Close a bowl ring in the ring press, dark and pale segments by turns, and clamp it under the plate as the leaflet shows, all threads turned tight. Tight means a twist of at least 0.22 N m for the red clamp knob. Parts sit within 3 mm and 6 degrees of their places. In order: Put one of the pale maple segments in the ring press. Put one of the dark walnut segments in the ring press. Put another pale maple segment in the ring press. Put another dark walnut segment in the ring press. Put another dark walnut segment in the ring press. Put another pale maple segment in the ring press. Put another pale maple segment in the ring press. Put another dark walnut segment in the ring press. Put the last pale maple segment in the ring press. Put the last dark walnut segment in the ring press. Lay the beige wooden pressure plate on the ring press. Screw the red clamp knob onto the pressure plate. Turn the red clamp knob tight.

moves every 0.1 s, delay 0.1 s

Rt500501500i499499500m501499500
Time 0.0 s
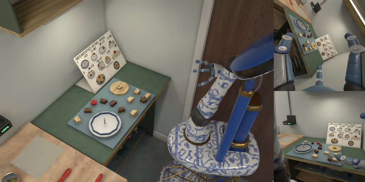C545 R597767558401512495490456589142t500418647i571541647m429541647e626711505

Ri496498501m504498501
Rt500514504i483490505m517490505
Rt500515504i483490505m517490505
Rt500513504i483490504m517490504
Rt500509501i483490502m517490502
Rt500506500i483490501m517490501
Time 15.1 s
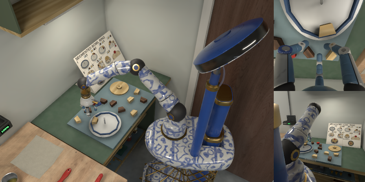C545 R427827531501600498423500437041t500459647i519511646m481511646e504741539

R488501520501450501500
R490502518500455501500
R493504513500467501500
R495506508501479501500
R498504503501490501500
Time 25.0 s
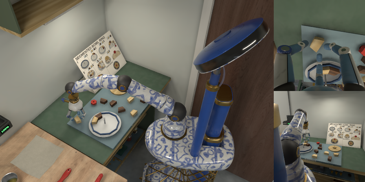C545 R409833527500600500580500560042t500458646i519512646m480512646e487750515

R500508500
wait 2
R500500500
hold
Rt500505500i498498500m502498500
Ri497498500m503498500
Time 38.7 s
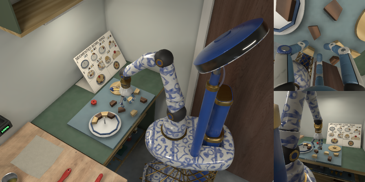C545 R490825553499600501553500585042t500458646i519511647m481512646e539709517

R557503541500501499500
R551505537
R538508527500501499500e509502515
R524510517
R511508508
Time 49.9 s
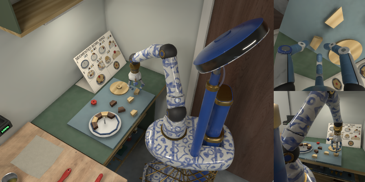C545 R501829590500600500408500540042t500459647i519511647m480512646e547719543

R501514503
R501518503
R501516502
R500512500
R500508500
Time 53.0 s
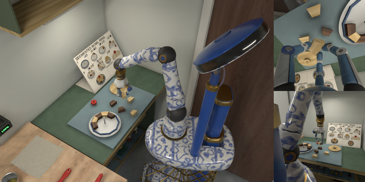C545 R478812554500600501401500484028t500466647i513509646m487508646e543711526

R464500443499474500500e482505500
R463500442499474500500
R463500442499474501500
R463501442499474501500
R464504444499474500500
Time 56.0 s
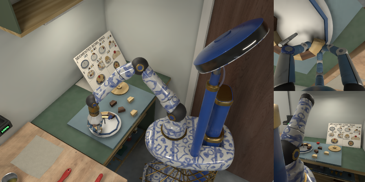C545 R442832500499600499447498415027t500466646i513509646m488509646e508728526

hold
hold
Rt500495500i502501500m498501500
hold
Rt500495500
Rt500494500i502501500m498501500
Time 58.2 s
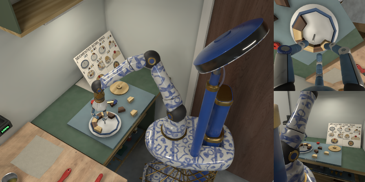C545 R452815513498600499472498404042t500458646i520512647m480511646e524719529

R545500557501466499500
R546501557500466499500
R546502557500465499500
R545508558501465499500
R544515557501466499500e539513527
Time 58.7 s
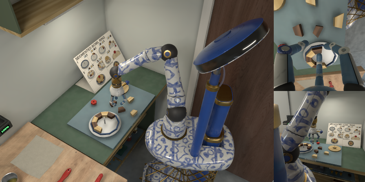C545 R476815543499600499534499406042t500458646i520512647m480511646e547716539

R542524553501468499500e535519530
R538530547501471499500e529522529
R527526534501479500500
R516518522501487500500
R508509510502493499500
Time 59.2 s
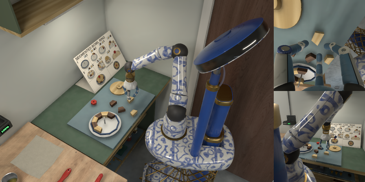C545 R494827567499600499574500432042t500458646i520512647m480511646e564726553

hold
R500500500501500500500
hold
R500501500
R498507500500501500500
R497513500
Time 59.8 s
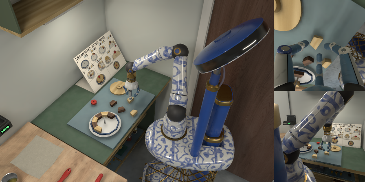C545 R496829568500600500576500435042t500458646i520512647m480511646e565727554

R497517500
R499517500
R500513500
R500508500
hold
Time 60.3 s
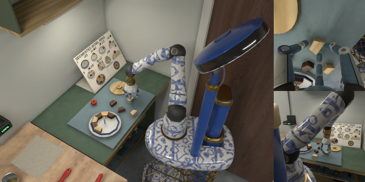C545 R495836568500600500576500435042t500458646i520512647m480511646e562730558

hold
hold
Rt500505500i498499500m502499500
Ri497498499m503498499
Rt500505500i497498499
Rt500504500i496498499m503498499
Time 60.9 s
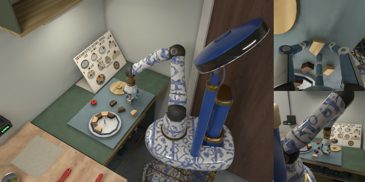C545 R495837568500600500576500435038t500462647i519511647m482510646e562730558

Rt500503500m503499500
Ri497498500m503499500
Rt500502500i497498499m503498500
Rt500503500i497497499m503498499
Rt500505500i497496499m504497499
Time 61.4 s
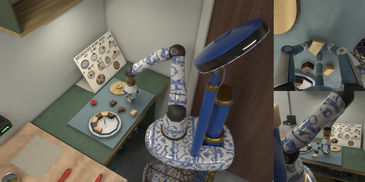C545 R495837568500600500576500435030t500465647i514509646m486509646e562730558

Rt500506499m504497498
Rm503497499
Rt500506498i499497499m501497499
R500499499500502500500t500505498
R499493498500507500500
R498486495500514500500
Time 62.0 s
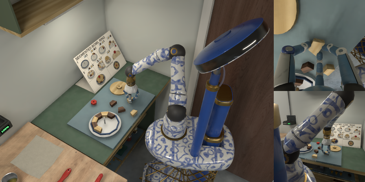C545 R495837568500600500575500434027t500466647i514508646m487508646e562730558

R496476491500528500500
R494470488499542500500
R491474485499551500500
R490485483499556500500e484481473
R491494482500558500500e482485476
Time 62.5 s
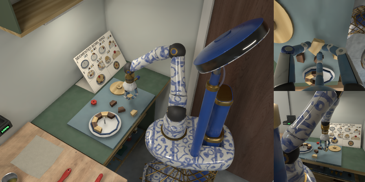C545 R492826563499600500527500404028t500466647i514508646m487508646e559720546

R491498483500559500500
R491499483499559500500
R491500483499558500500
R491500482499558500500
R491500482500559500500
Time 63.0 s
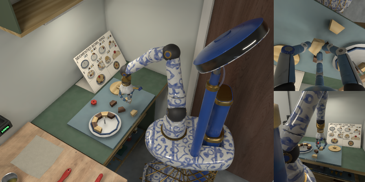C545 R487824554500600500430500429028t500466647i514508646m487508646e549713534

R491500483500559500500
R491499483500558500500e489497486
R491499483499558500500
R491500483499559500500
R491500482500559501500
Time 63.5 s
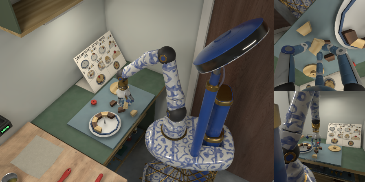C545 R482824545500600500404500526028t500466647i514508646m487508646e543710525

R491500482500559500500
R491499482500558500500
R490500483500558500500
R491500483500559501500e494499491
R491500483500558501500
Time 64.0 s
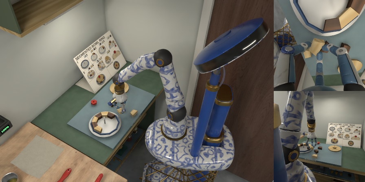C545 R478824536500600500475500597028t500466647i514508646m487508646e537709517

R491499483499558501500
R491499483499558500500
R492500484500555500500
R492500485500549500500
R494499489500536501500
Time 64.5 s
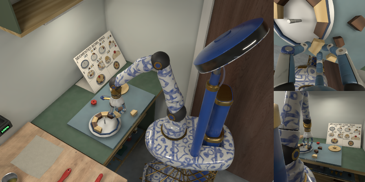C545 R473824527500600500571500571028t500466647i514508646m487508646e534709512

R497499494500522500500
R499500497500511500500
hold
hold
hold
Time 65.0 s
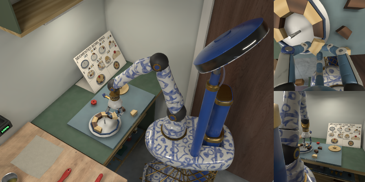C545 R471824524499600500592501539028t500466647i514508646m487508646e532709510

R499504499501500500500
R498509498
R497513499501500499500
R498514501
R499513501e492505507
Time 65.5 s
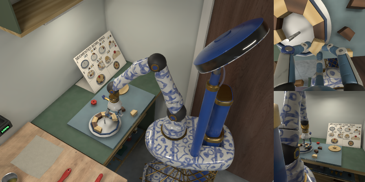C545 R470828523500600501592499539028t500466647i514508646m487508646e530710510

R500511500
R501507501500499501500
R502503503
hold
hold
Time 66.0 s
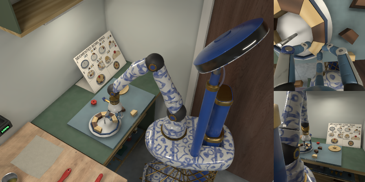C545 R471832524500600502592500540028t500466647i514508646m487508646e527712513

R500500500
hold
Rt500495500i502501500m498501500
hold
Rt500495500
Rt500494500i502501500m498501500
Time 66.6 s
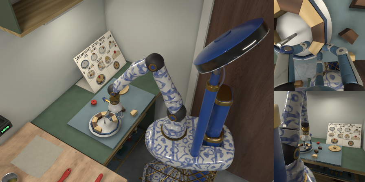C545 R471832524499600502592500540031t500462647i515509646m486509646e527712513

R500500500t500497500i502501500m497501500
Ri503501500m497501500
Ri504502501m496502501
Rt500501500
hold
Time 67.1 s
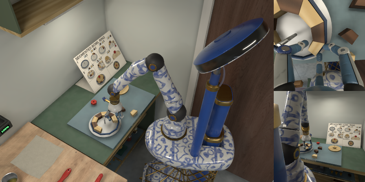C545 R471832524499600502592500540039t500458647i518510646m483510646e527712513

hold
R500493500500498500500
R500487501500495500500
R501485503500485500500
R502489504500474499500
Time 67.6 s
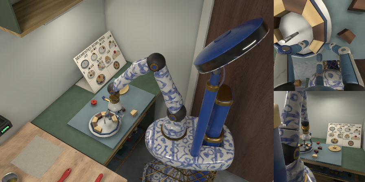C545 R471829524499600502589500545042t500459647i520512647m481511646e529711512

R502493506500461500500
R503497508500452500500
R503500509500447500500
R503501508500445500500e505501514
R503500508500445500500e506502515
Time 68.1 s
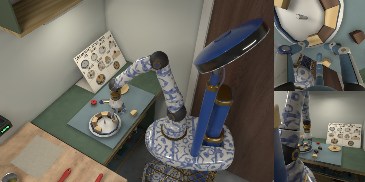C545 R472827528498600501531499595042t500459647i520512647m481511646e533710514

R504499509500445500500e507502514
R503500509500445500500
R503500508500445500500
R503500508500445500500
R503500509500445500500
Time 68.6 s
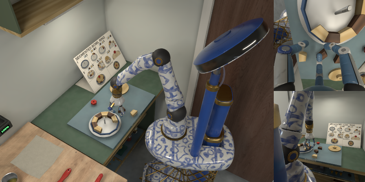C545 R474827532498600500437499578042t500459647i520512647m481511646e536711522

R503500509500445500500e507505519
R503500508500445500500e508506520
R503500508501445500500e508506519
R503500508501445500500
R503500509500445500500
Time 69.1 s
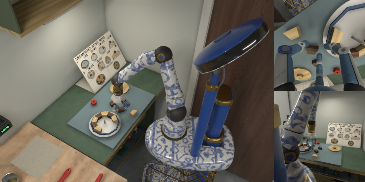C545 R475827536499600499401499490042t500459647i520512647m481511646e539714531

R503500509500445500500
R503500508500445500500e510510522
R503500508501445501500e511512524
R503500508501445501500
R503500508501446500500
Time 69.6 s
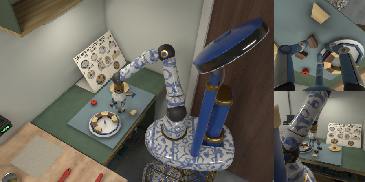C545 R477827541499600499455499411042t500459647i520512647m481511646e544719542

R503501507501449500500
R502502507501454500500
R502504505501466500500
R501505503500479500500e503510512
R501504501500490500500e502507508
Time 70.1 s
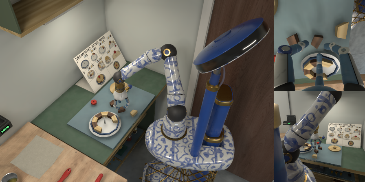C545 R478828544500600500531500405042t500459647i520512647m481511646e548725551

hold
hold
hold
hold
R500507500500501500500
R499514499500502500500
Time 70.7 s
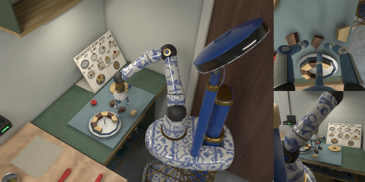C545 R478829545500600500536500407042t500459647i520512647m481511646e549727553

R499517499
R500516499
R501512500
R500508500
hold
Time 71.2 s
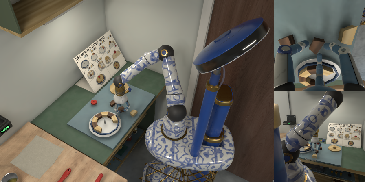C545 R478836544500600500534500406042t500459647i520512647m481511646e545729555

hold
hold
Rt500505500i498499500m502499500
Ri496498499m503498499
Rt500505500
Rt500504500i496498499m503498499
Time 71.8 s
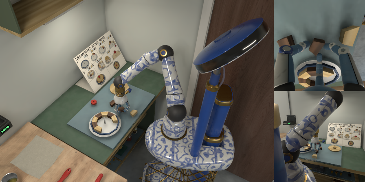C545 R478837544500600500534500406037t500462647i518511647m482511646e545730555

Ri497498499m503498500
Ri497498499m503498500
Rt500502500i497497499
Rt500503499m503497499
Rt500505499
Ri499498500
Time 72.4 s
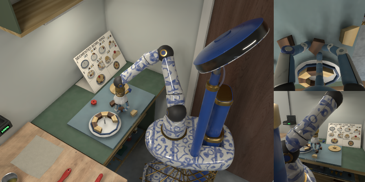C545 R478837544500600500534500406029t500465647i514508646m486509646e545730555

Rt500506499i500498500m501498500
Rt500506499
R500499500
R500493500
R500485499500499500500
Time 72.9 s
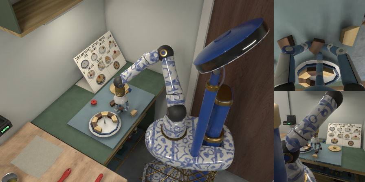C545 R478837544500600500534500406028t500466647i514509646m486509647e545730555

R499475492500493500500
R496470482500484500500
R492476464500470500500
R489486449500457499500e485506502
R487494440499450499500e474512506
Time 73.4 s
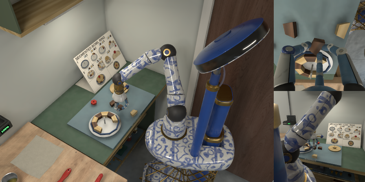C545 R477826537500600500555501416028t500466647i514509646m486509647e547726552

R488498442499450499500e469514504
R491500456499462500500
R495500472499476500500
R497500487499489500500
R499500496
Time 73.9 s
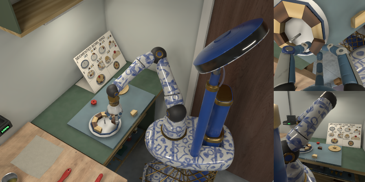C545 R471824512501600500597499474028t500466647i514509646m486509647e534731552

hold
hold
R500504501
R500509502
R500513502
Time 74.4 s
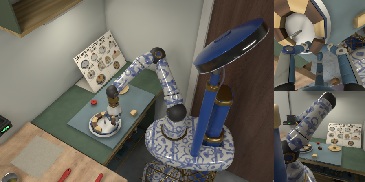C545 R471825511501600500597499477028t500466647i514509646m486509647e533731553

R500514501
R499513501
R500511501
R502507501500500500500
R503503501500499500500
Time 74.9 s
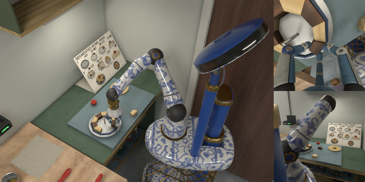C545 R471832512501600500597499477028t500466647i514509646m486509647e530734554

R502501501
hold
hold
Rt500495500i502501500m498501500
hold
Rt500495500m498501500
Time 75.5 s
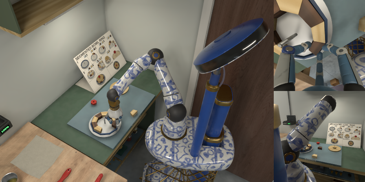C545 R472832512501600500597499478029t500466647i514509646m486509647e531734554

Rt500494500i502501500m498501500
Rt500496500i503501500m497501500
Rt500498500i503501500m497501500
Ri503501501m497501500
hold
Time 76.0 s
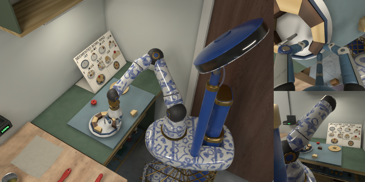C545 R472832512501600500597499478039t500458647i518511646m483511647e531734554

hold
R500493500
R501487501
R505485504500502500500
R511488509500504500500
